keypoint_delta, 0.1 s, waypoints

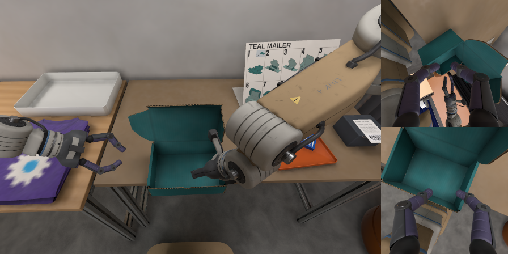R 55 470 244, -20 89 42, 92 3 38, 47, tips 0 -32 146, 0 31 147. L -207 447 270, 68 70 23, 18 -46 87, 22, tips 0 21 145, 0 -18 145. Base. Head -1 49. Camera 599, 0 76 65, 100 0 0

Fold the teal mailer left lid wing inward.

R487527502491494504499490518t500497500i500503500 L483499517507492499520481503t500498501i500499501 B500501500
